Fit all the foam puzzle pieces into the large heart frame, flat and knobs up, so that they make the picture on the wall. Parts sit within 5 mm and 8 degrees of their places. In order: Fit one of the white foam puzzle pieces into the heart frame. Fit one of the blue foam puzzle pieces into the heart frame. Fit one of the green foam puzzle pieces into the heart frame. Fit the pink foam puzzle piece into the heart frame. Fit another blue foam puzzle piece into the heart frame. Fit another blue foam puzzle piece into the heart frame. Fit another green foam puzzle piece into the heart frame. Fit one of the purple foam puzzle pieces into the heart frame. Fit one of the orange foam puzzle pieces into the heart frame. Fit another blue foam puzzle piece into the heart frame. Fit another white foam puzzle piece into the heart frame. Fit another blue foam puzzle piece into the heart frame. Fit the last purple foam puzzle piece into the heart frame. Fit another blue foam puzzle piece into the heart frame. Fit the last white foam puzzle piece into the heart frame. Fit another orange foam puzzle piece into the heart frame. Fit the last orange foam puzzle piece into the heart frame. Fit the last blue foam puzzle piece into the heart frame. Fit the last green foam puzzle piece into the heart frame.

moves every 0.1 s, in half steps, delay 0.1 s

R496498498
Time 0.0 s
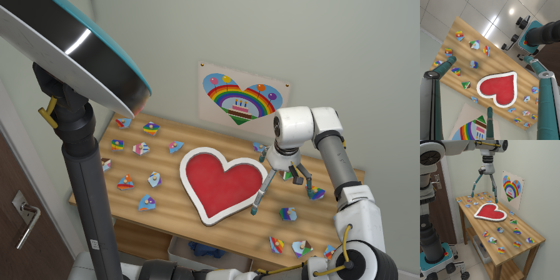C555 R550794415500600500402500519175t500404700i583548700m417548700e572717328

B503504500
B511514500
B519526500
B521530499
B517524500
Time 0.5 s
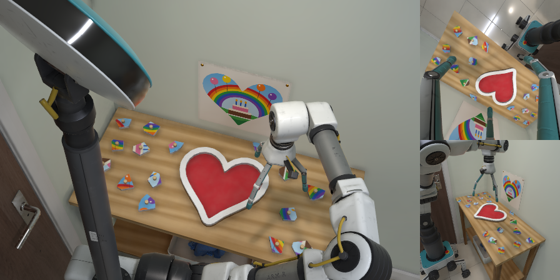C555 R546795422499600500402499519175t500404700i583548700m417548700e567716334

hold
R511500492
hold
hold
hold
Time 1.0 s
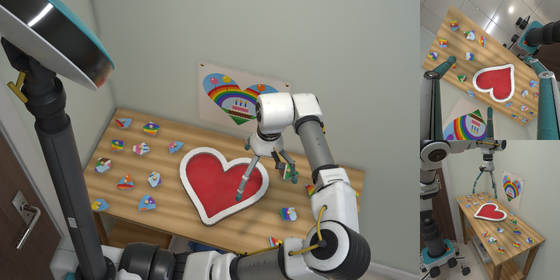C555 R541794425500600500402500519175t500404700i583548700m417548700e563718338

hold
hold
hold
hold
hold
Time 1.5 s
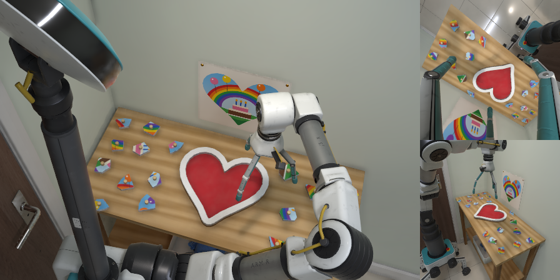C555 R541794426500600500402500519175t500404700i583548700m417548700e562717339

hold
hold
R498498497
R502500493501502502500
R510502490502504503500
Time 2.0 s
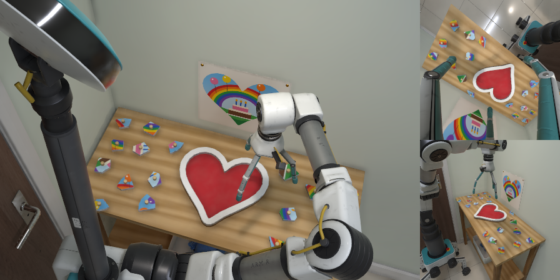C555 R541794425500600500402500519175t500404700i583548700m417548700e563717339

R516504485502508506500
R521508481503510508500
R523510477503510510500
R525516473504510512500
R527522472504512515500
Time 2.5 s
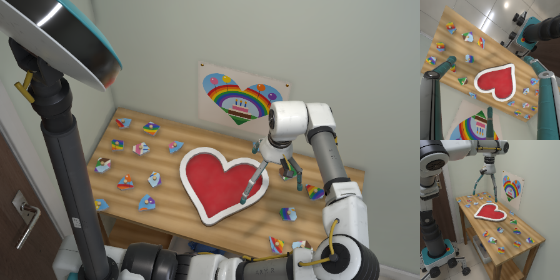C555 R545796422494600502403494525175t500404700i583548700m417548700e567722333

R524530472503512518500e543576460
R518536474503512520500e545588463
R510544477503510520500e547600469
R501550482503508523500e547608476
R490556487501506524500e546614488
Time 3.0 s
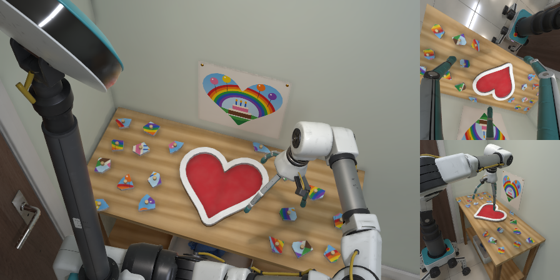C555 R549804417480598507408479533175t500404700i583548700m417548700e575739325

R476560495501502524500e543620500
R462562503499496526500e539622518
R447562513498490524500e537626535
R435558520498486524500e530620550
R421554528499482521500e525612569
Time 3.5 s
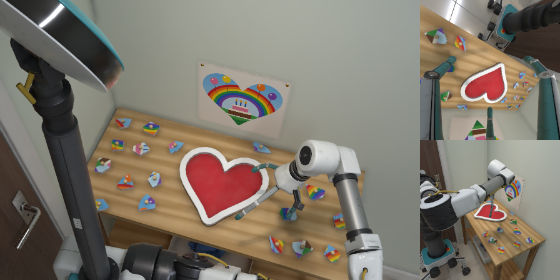C555 R541818417461592507414461532175t500404700i583548700m417548700e585765325

R412546537499480516500e517604582
R407540546500476513500e511586597
R408532555500474507500e502572612
R407526563504472502500e493554626
R402522569505472496500e486540634
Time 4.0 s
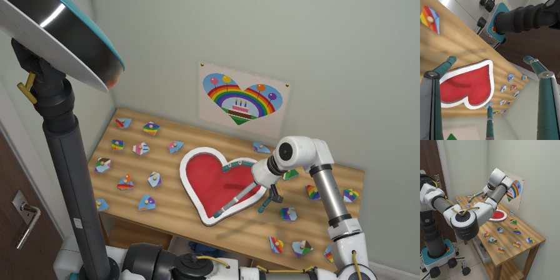C555 R522827426451587499414452517175t500404700i583548700m417548700e588787344

R404516568507474492500e478522630
R407508563506474488500e471504630
R409504559508472484500e466488624
R413500554510472480500e461472617
R419498549510474477500e456462611
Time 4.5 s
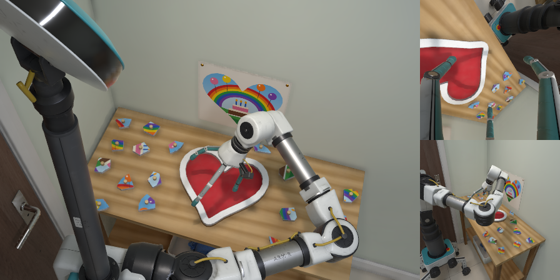C555 R503831441459591492409458496175t500404700i583548700m417548700e583792376

R427494543511478474500e454454601
R436494538509480473500e454448588
R444492535509482473500e451442580
R452492529511482474500e452442566
R461492527511486474500e455446557
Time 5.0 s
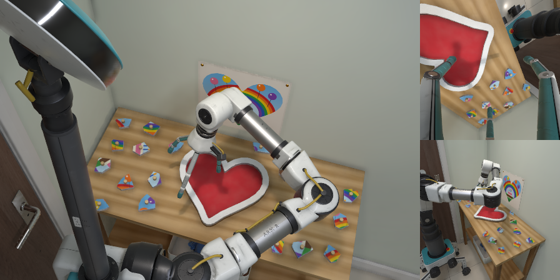C555 R490831451479597493405478478175t500404700i583548700m417548700e572782399

R468490524512488476500e458446544
R475490519510490477500e465456537
R479490516508492481500e471462527
R486494511506494485500e477472520
R489494508504496489500e484476512
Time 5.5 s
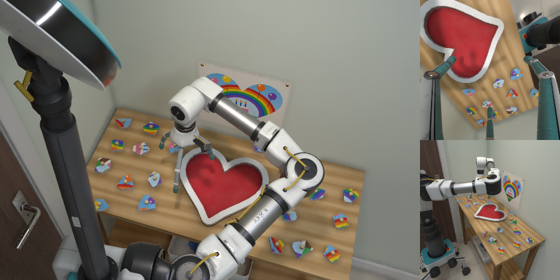C555 R485830456496600498405496469175t500404700i583548700m417548700e563770411

R492496503
hold
hold
hold
R499496498
hold
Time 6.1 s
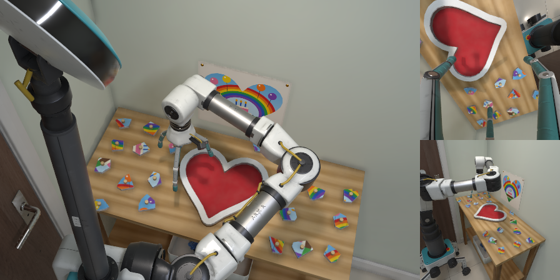C555 R484829457500600500405500468175t500404700i583548700m417548700e560767413

R496496498
R496494498
hold
R496496498
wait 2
R492504499t500504500i496498500m504498500
R486512501t500510500i491495500m509495500
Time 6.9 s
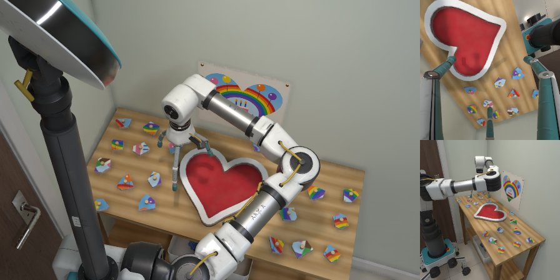C555 R484829457500600500405500468175t500404700i583548700m417548700e560767413

R472526503t500512500i490494500m510494500
R462536506t500511500i491495500m509495500
R453546508502498499500t500511500i491495500m509495500
R447550510t500511500i491495500m509495500
R444554510t500511500i491495500m509495500
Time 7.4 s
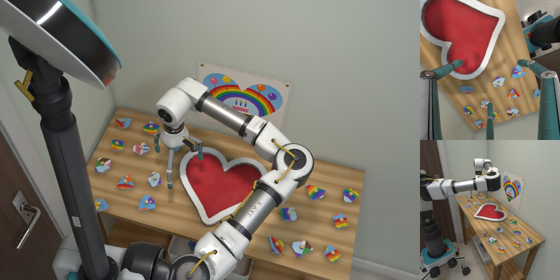C555 R479835459500600499405500468145t500421700i568540700m431540700e556769417

R443556511t500511500i490494500m510494500
R443556508t500511500i490494500m510494500
R444556510t500511500i490494500m510494500
R449550509t500511500i490494500m510494500
R456544508t500511500i490494500m510494500
